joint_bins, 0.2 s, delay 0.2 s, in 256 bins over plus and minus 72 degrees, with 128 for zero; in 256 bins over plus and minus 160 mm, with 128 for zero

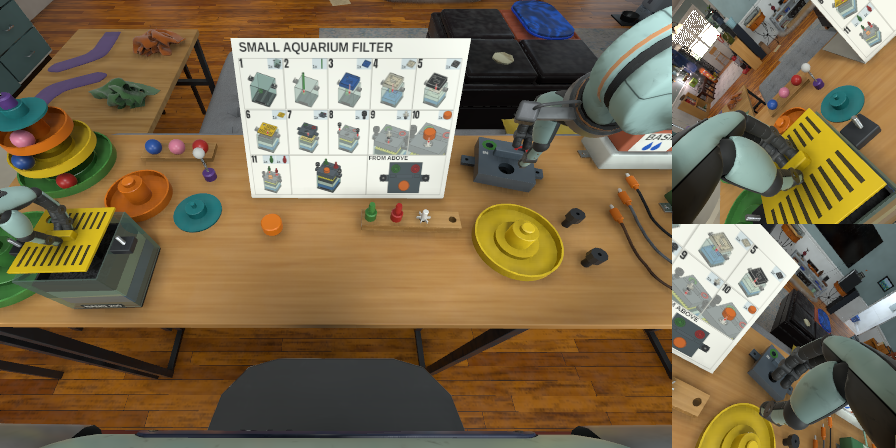R joints 90 89 -79 136 92 -92 115, 430 -266 231, 1 0 -100, 97 -26 1, 24, tips 12 21 104, 20 57 105, 5 58 105. L joints 62 126 -83 140 72 -35 62, 335 406 158, -1 -3 -100, -100 -3 1, 7, tips 12 -30 104, 20 -50 105, 5 -50 105. Torso joints 354. Base. Head 0 54. Camera 105 1 543, 54 0 -84, 0 -100 0

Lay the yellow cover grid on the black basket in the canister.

128 128 128 128 128 128 128 78 128 128 128 128 128 128 128 128 128 127 127 127 128 125 129 130 0 128 128 128 128 128 128 128 128 128 128 128 128 128 128 128
